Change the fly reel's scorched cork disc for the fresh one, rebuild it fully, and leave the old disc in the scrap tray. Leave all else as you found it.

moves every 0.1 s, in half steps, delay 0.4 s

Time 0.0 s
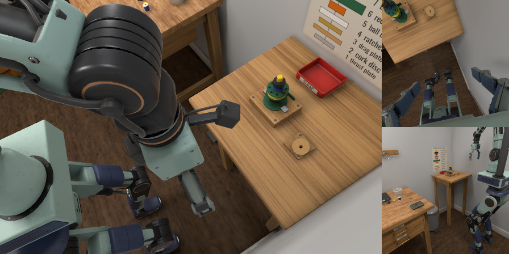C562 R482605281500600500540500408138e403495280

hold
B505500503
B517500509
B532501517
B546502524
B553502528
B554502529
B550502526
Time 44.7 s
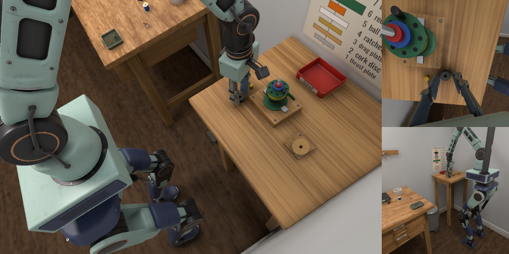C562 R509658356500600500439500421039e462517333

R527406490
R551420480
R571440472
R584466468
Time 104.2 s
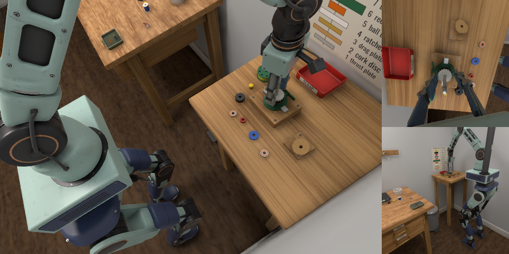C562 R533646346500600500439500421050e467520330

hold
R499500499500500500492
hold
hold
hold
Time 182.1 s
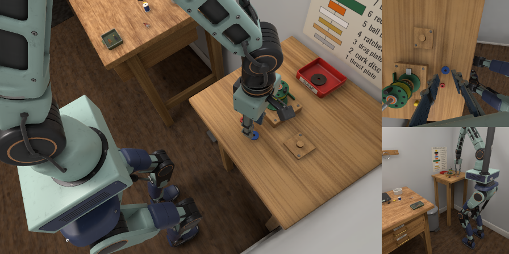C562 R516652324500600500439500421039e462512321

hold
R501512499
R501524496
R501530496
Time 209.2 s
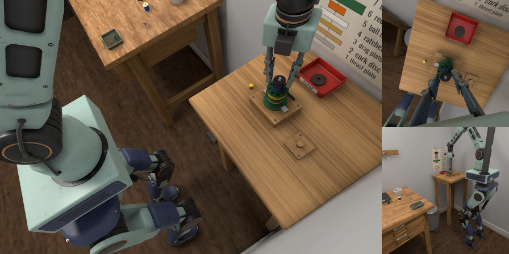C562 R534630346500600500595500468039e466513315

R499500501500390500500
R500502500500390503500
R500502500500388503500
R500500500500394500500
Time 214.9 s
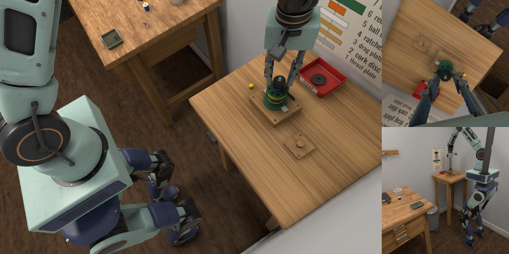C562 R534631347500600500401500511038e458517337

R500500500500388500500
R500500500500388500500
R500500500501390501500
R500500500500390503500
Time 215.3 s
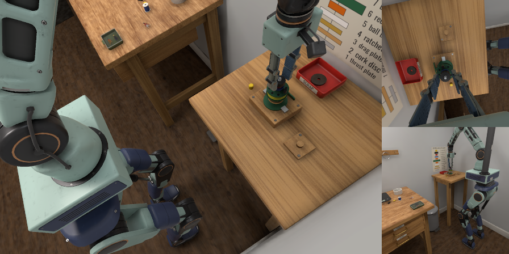C562 R534631346500600500425500433038e460515330

R500500500500390500500
R500500500500390500500
R499500499500388500500
R500500500501388501500
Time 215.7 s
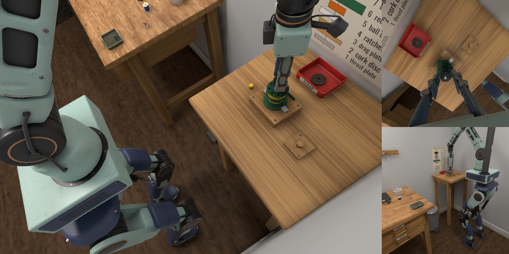C562 R534631346500600500499500400038e463514324

R500500500501388501500
R500500500500390500500
R500502500500388500500
R500502500500390500500
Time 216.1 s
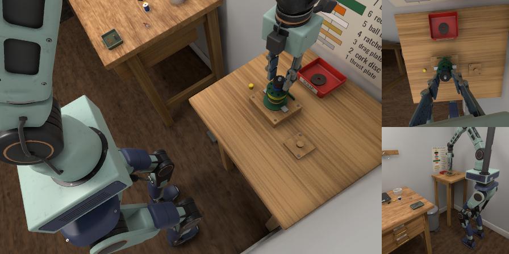C562 R534631346500600500574500433038e465513318

R500500500500390500500
R500500500500388500500
R500500500500388500500
R500500500499390501500
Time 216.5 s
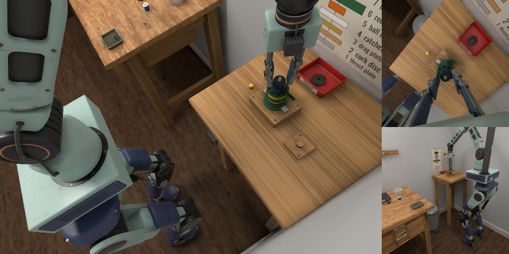C562 R534631346500600500600500509038e468514312

R499500499500390503500
R500500500501392501500
R500500500501414499500
R499500501500440500479
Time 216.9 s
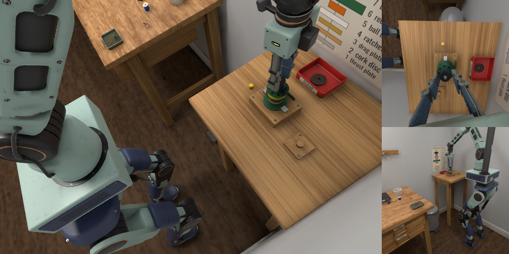C562 R534631346500600500560500580038e470515305

R500500500500488500500
R501500499500536500500
R500500500500576500500
R500500500500600500500
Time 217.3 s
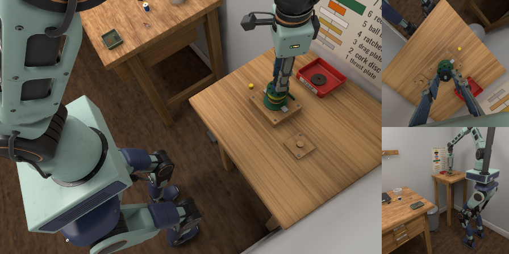C562 R534631346500600500494500600038e473517300

R500500500500610500500
R500500500500610500500
R500500500499614499500
R500500500499614499500
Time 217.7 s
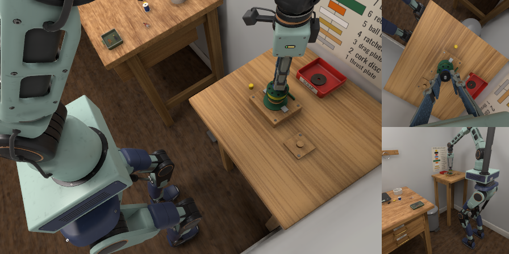C562 R534631346500600500527500596029e473517301

R500500500499610499500
R500500500499610499500
R499500499499612499500
R499500499499612499500
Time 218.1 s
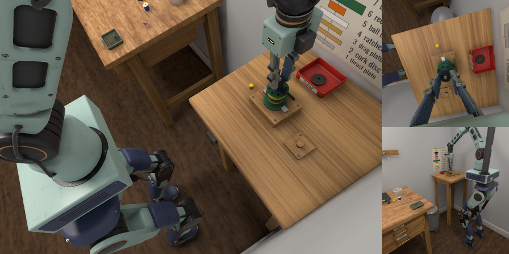C562 R534631347500600500590500544029e470515308

R499500499499612499500
R499500499499612499500
R499500499499612499500
R499500499499612499500
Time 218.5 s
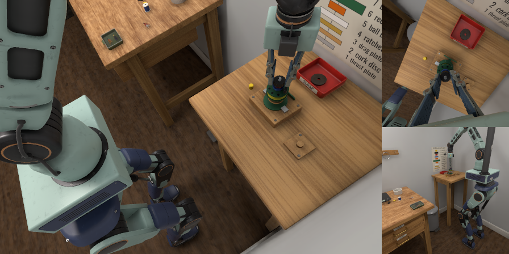C562 R534631347500600500593500464029e467514314

R500500500497610500500
R500500500497612500500
R500500500499610499500
R500500500499610499500
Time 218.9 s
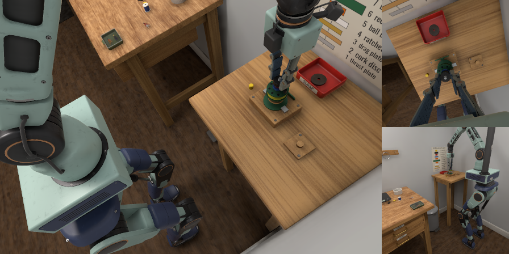C562 R534631347500600501536501407029e465514319

R500498500499610501500
R500498500500610500500
R500498500499610499500
R500498500497612500500
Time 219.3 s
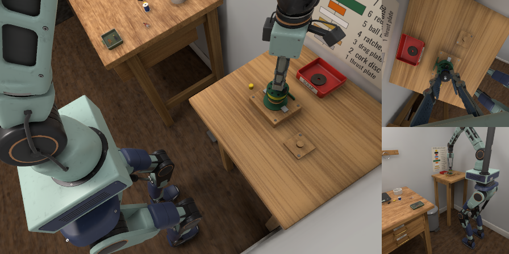C562 R534631346500600500455500411029e462514326

R500498500499612501500
R500498500500612500500
R500498500500612500500
R500498500500606500500
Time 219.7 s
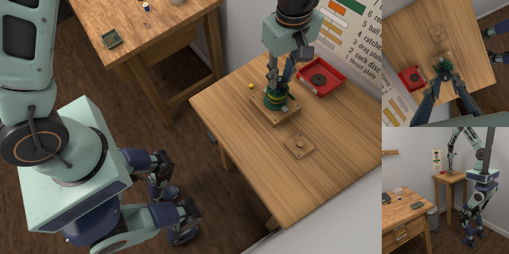C562 R534631346500600500404500473029e460515332

R500498500500588500500
R500498500500564500500
R500498500500536500500
hold
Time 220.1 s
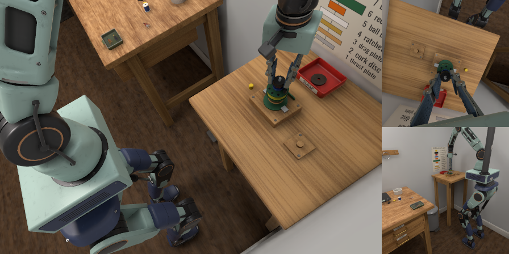C562 R534631346500600500416500554029e458518339

hold
R500498500500476500510
R500498500500448500500
R500498500500422500500
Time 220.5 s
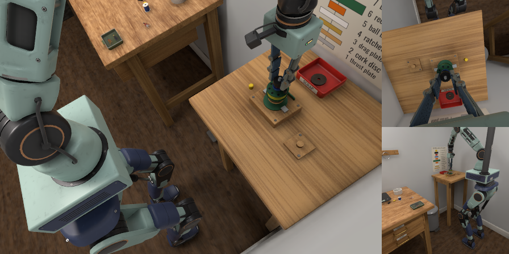C562 R534631346500600500443500582029e456519343

R500502500500402500500
R500502500500392500500
R499500499500388500500
R499500499500388500500
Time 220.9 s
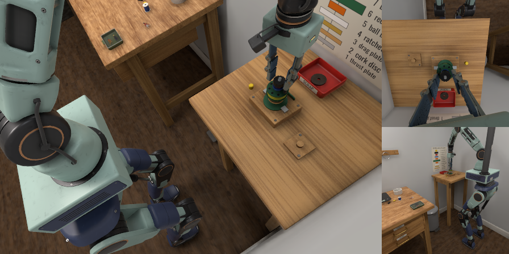C562 R534631346500600500424500565039e457519341

R500500500500390500500
R500500500500388500500
R500500500499390501500
R500500500500390503500
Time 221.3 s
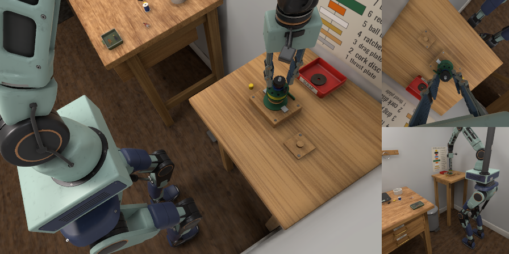C562 R534631346500600500401500489039e459516335

R500500500501388501500
R500500500501390501500
R500500500500388500500
R500500500500388500500
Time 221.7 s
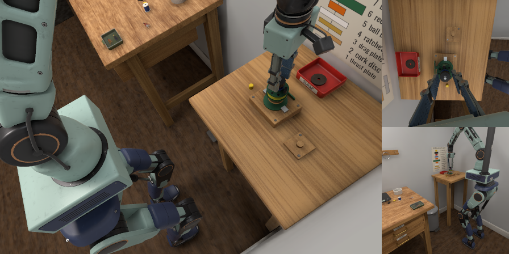C562 R534631347500600499441500419039e461514329

R500500500501388501500
R500500500501390501500
R500502500500390500500
R500500500500390500500
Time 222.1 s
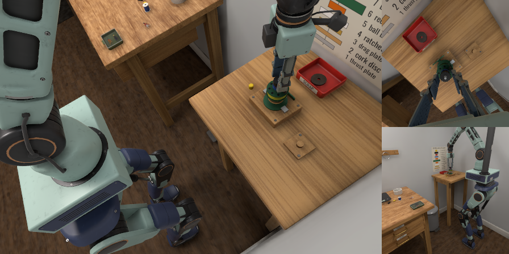C562 R534631346500600500520500402039e464514322

R500500500500390500500
R500500500500390500500
R499502499501390501500
R499500499500390503500
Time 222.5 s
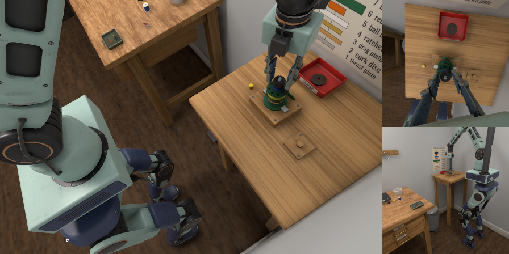C562 R534631347500600500586500449039e466514316

R500500500500390500500
R500500503500390500500
R500500500500388500500
R501500499500388500500
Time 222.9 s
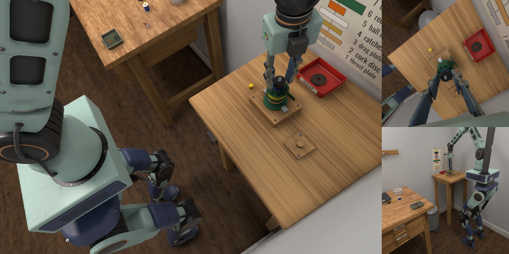C562 R534631346500600500596500530039e469514310

R500500500501392501500
R499500501501412501500
R500502500500438500478
R500500500500490500500
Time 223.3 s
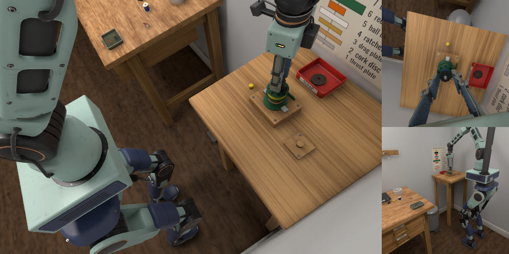C562 R534631346500600500542500591039e471516304

R500500500500538500500
R500500500500576500500
R500500500500600500500
R500500500499610499500
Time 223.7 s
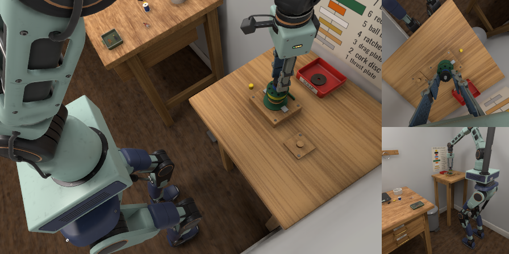C562 R534631346500600500488500599032e474518299

R500500500499612499500
R500500500500612500500
R500498500500612500500
R500498500499610499500
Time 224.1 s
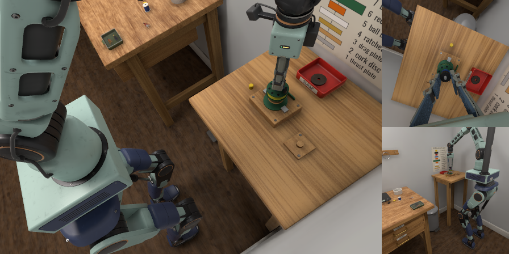C562 R534631347500600500546500589029e472516302

R499498499499610499500
R499498499499612499500
R499498499499610499500
R499498499499612499500
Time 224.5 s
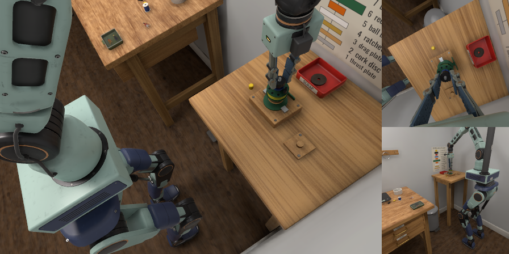C562 R534631347500600500597500525029e469515309

R499498499499612499500
R499498499499612499500
R499498499497612500500
R499498499497610500500
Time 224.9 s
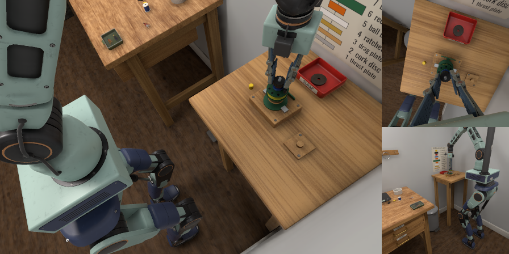C562 R534631347500600501584500446029e467514315

R499498499497610500500
R499498499499612499500
R499498499499612499500
R500498500499610501500
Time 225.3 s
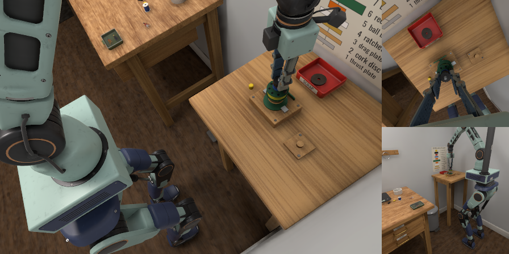C562 R534631347500600501515501401029e464514321

R500498500499610501500
R500498500497612500500
R500498500497612500500
R500498500500612500500
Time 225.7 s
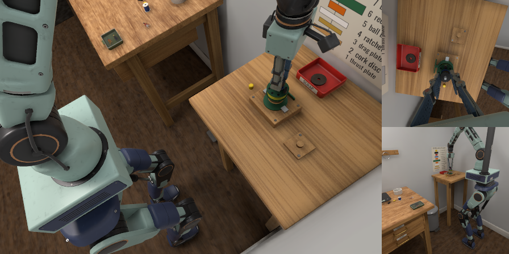C562 R534632346500600500437500422029e462514327

R500498500500612500500
R500498500500612500500
R500498500500608500500
R500498500499588501500
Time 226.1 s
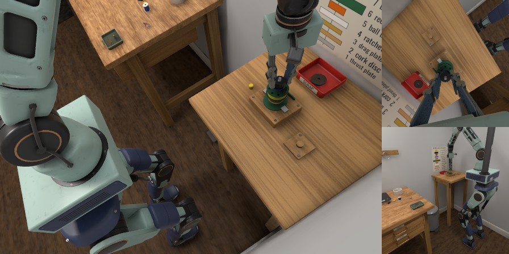C562 R534632346500600500400500494029e459516334

R500498500499562501500
R500498500500534500500
hold
hold
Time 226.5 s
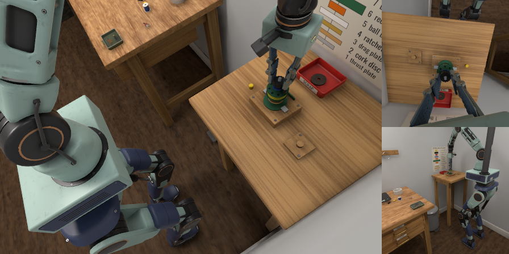C562 R534632346500600500427500568029e457518340

R500498500500476500510
R500498500500450500500
R500498500500422500500
R500500500500400500500
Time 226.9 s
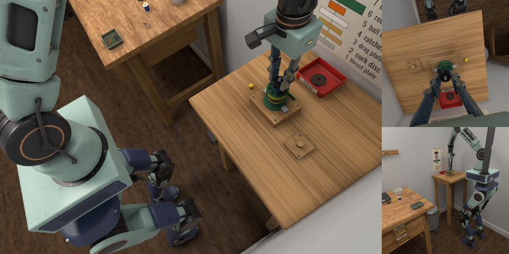C562 R534632346500600500443500582029e456520343

R500500500500392500500
R500500500500388500500
R500500500501388501500
R500502500501390501500
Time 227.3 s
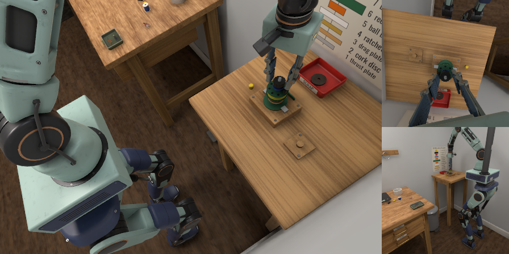C562 R534631347500600500413500550039e457518340

R500500500500390500500
R499500499500388500500
R500500500500388500500
R500500500501388501500
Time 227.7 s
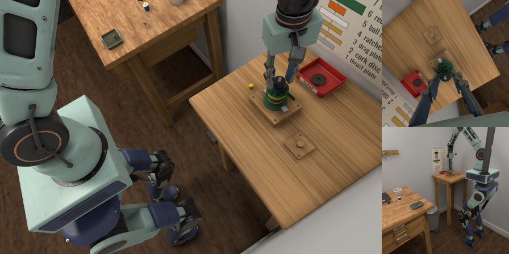C562 R534631347500600500405500469039e460516333

R500500500501388501500
R500500500500390500500
R500500500500390500500
R500500500499390501500
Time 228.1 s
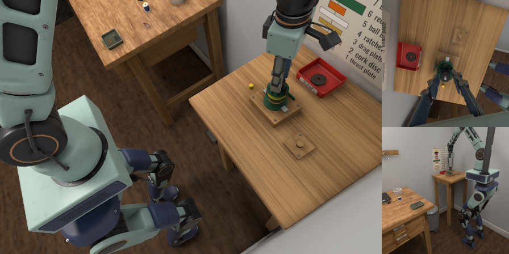C562 R534631347500600500459500409039e462514327

R500500500499388501500
R499502501501388501500
R499500499501390501500
R500500497500390500500
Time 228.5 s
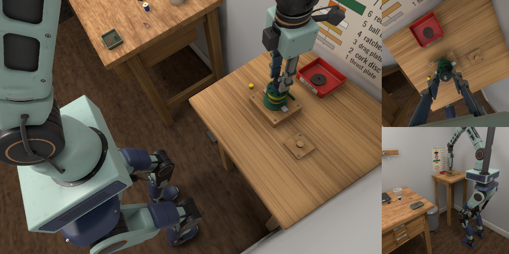C562 R534631346500600500540500408039e464514321

R500500500500388500500
R499502501501390501500
R500500500501388501500
R500500500500388500500
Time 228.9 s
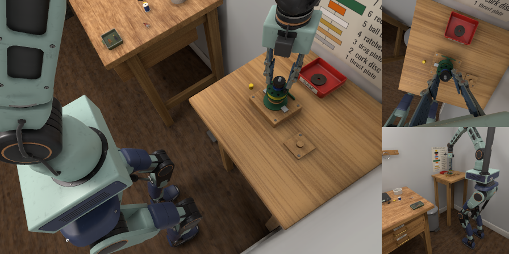C562 R534631346500600500595500468039e467514315

R500500500500388500500
R500502500500390500500
R500500500500390500500
R500500500500392500500
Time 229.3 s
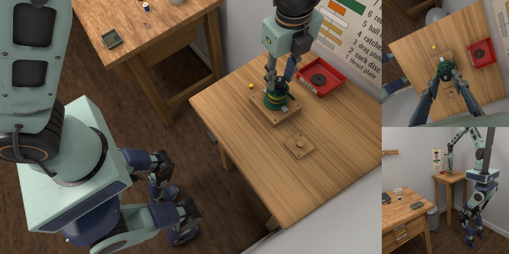C562 R534631346500600500587500549039e469515308

R500500500500412500500
R500500500501438501478
R500500500501484501500
R500500500500524500500
